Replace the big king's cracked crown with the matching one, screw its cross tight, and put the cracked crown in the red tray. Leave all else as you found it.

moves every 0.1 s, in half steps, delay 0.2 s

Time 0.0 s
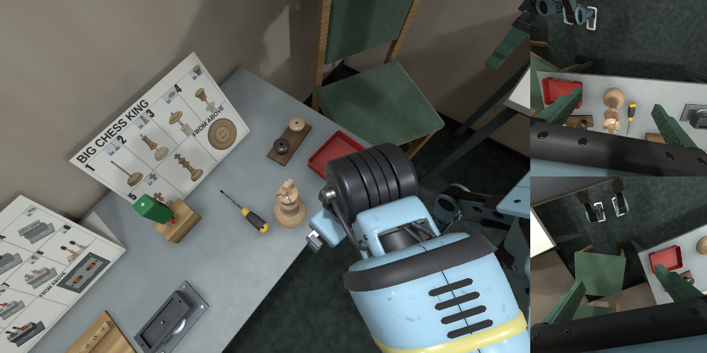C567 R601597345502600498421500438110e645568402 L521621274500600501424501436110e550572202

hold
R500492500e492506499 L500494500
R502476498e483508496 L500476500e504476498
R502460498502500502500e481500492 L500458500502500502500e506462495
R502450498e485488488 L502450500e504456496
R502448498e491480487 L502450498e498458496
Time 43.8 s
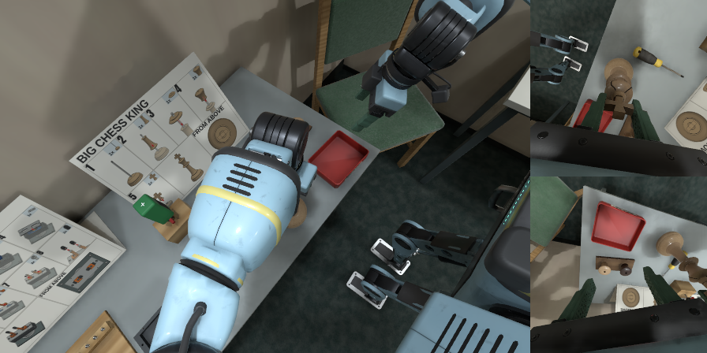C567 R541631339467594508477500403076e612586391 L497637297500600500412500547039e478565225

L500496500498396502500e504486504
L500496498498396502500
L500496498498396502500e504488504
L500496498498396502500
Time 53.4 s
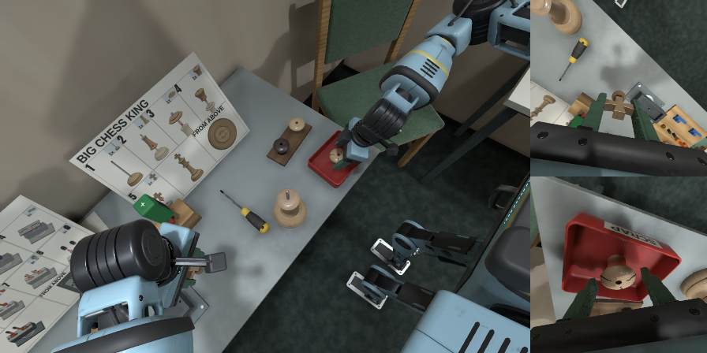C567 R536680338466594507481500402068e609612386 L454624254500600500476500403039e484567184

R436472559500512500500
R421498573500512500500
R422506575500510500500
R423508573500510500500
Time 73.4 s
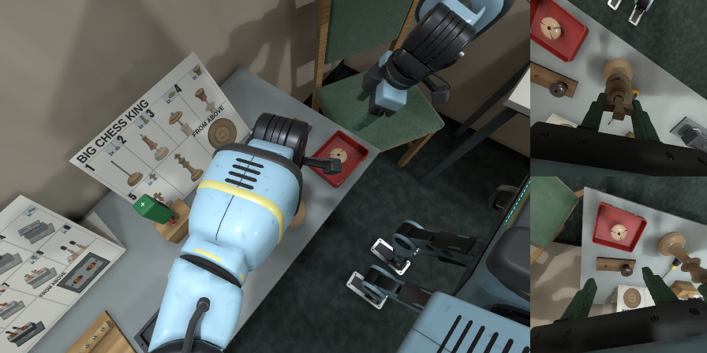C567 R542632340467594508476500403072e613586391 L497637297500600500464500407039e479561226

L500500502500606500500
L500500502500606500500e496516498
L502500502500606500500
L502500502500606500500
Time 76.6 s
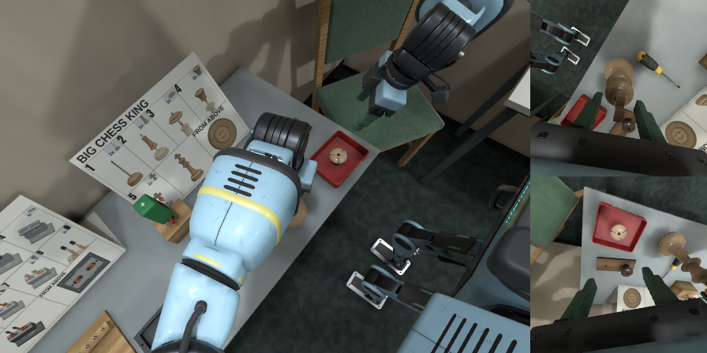C567 R542632340467594508476500403072e613586391 L498638297500600500405500531051e478566225

L498500498500396500500
L498498500502394500500e504486500
L500500500502394500500
L500500500500394500500e504486500
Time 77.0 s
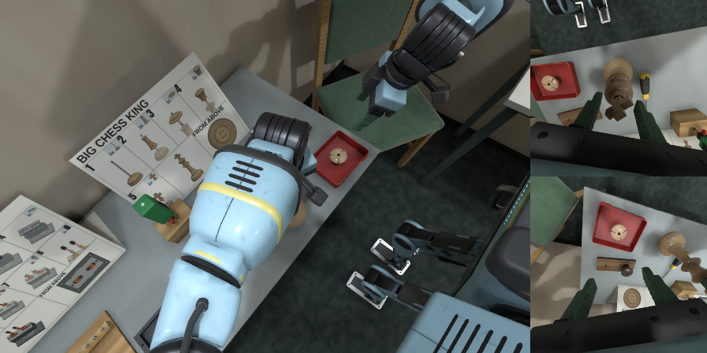C567 R542632340467594508476500403072e613586391 L497638297500600500416500446051e478564226

L500500500500402500500
L500500500500438500500
L500500500500478500500
hold
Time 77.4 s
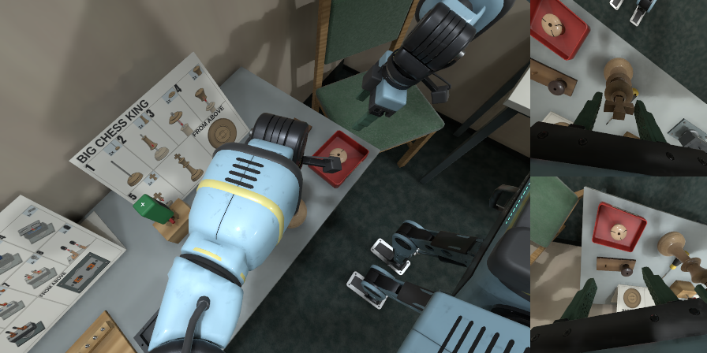C567 R542632340467594508476500403072e613585391 L497638297500600500473500404051e479561226

L500500500500500500473
hold
hold
hold
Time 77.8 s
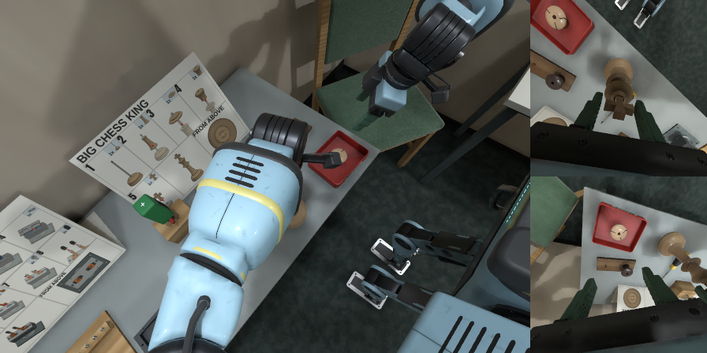C567 R542632340467594508476500403072e613586391 L497638297500600500477500403050e480560226

L502500500500508500500
L502500500500548500500e496512498
L502500500500590500500
L502500500500610500500
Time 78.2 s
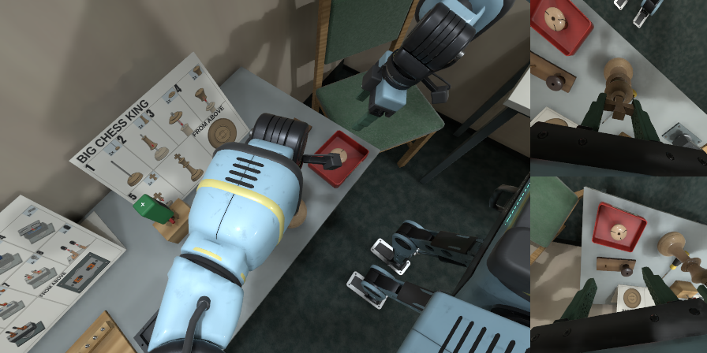C567 R542632340467594508476500403072e613586391 L497638297500600500471500404039e480560226

L502500500500612500500e494514499
L502500500500614500500
L502500500498614500500e494520497
L502500500498614500500
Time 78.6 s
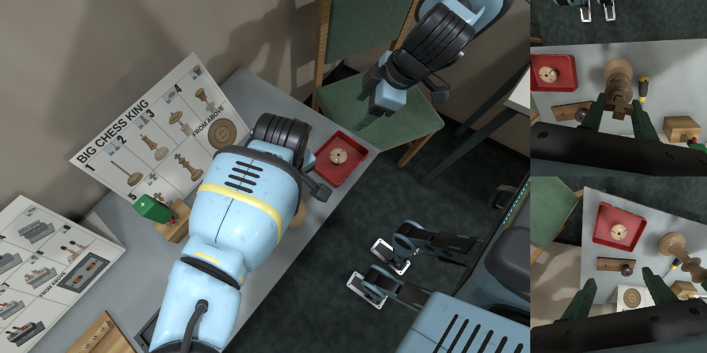C567 R542632340467594508476500403072e613586391 L497638297500600500412500453039e479563225

L502500500498614498500
L502500502498614500500
L502500502498614500500e496514500
L502500500498614498500
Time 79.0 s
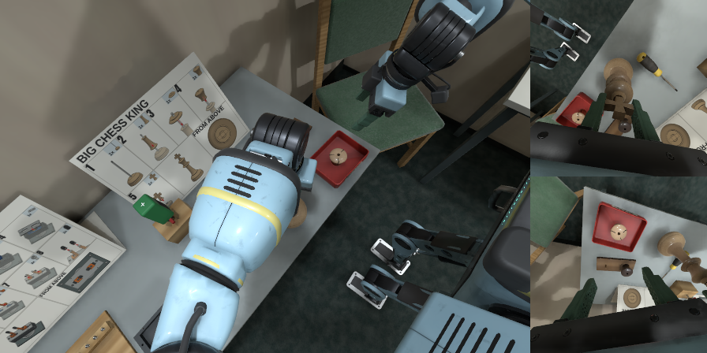C567 R542632340467594508476500403072e612586391 L497638297500600500403500525039e478566225

L500500500500612498500
L502500502500612500500e498510500
L502500502498608500500
L500500502498586500500e496514500
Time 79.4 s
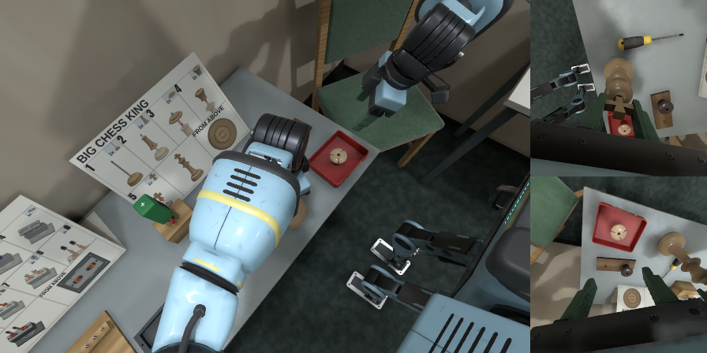C567 R542632340467594508476500403072e613586391 L497638297500600501463499593039e477568224

L500500500500560500500
L500500500500534500500
L500500502498516500514
L502500502498506500512
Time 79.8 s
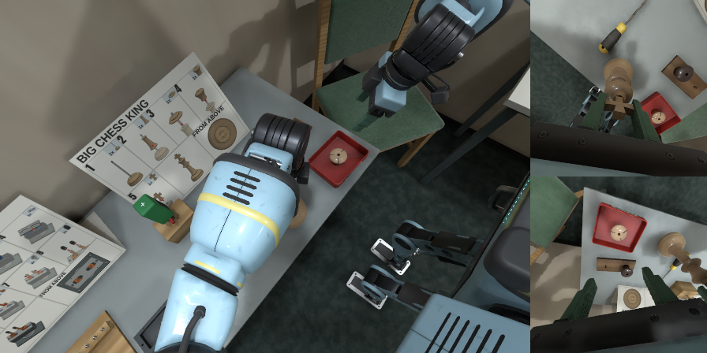C567 R542632340467594508476500403072e612586391 L497638297500600501519499598039e476571224

hold
hold
L498500500500492500500
L498500500500456500500
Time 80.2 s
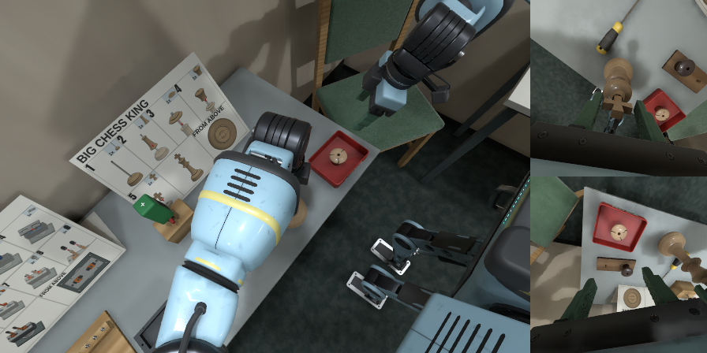C567 R542632340467594508476500403072e612586391 L498638297500600500523500597051e476571225

L500500500500418500500
L500500500500398502500e502492500
L500500498500394502500
L500500500500394500500
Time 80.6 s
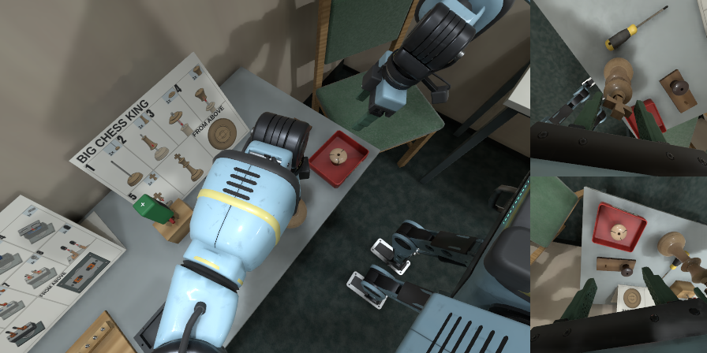C567 R542632340467594508476500403072e612586391 L497638297500600500483500599051e477569225

L500502500500396500500e500496500
L500498500500394500500
L500500498500394500500
L500496500502394502500e504486498
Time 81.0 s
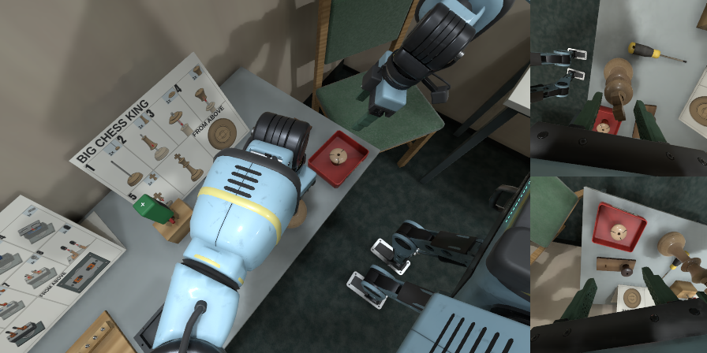C567 R542632340467594508476500403072e613586391 L497638297500600500424500565051e477568225

L500502500500394500500
L500500500500394500500
L500502500500394500500e502492500
L500498500500396502500
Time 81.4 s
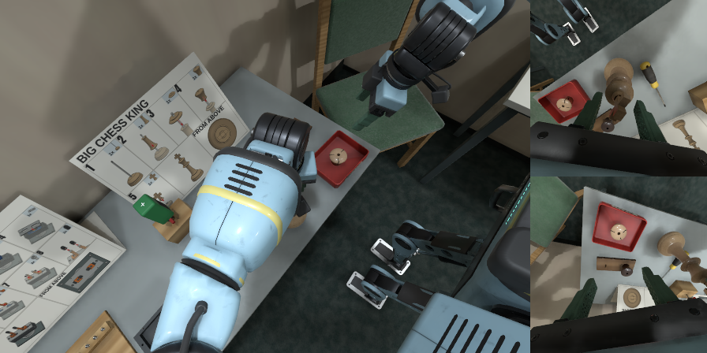C567 R542631340467594508476500403072e613585391 L497638297500600500402500482051e478565225

L500500498500396500500
L500500500500394500500e504488504
L498500500500402500500
L498500500500438500500
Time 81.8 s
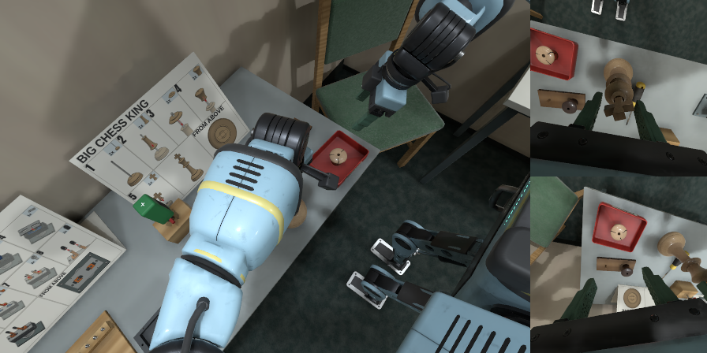C567 R542632340467594508476500403072e613586391 L498638297500600500442500418051e479562226

L500500500500478500500
hold
L500500500500500500473
hold
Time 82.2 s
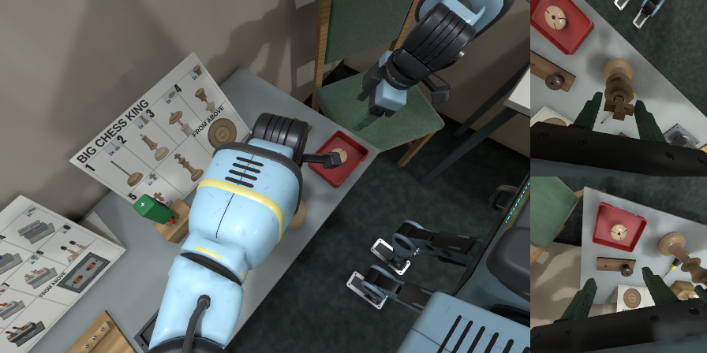C567 R542632340467594508476500403072e613586391 L497638297500600500477500403051e479561226

hold
hold
L500500500500508500500
L500500500500544500500
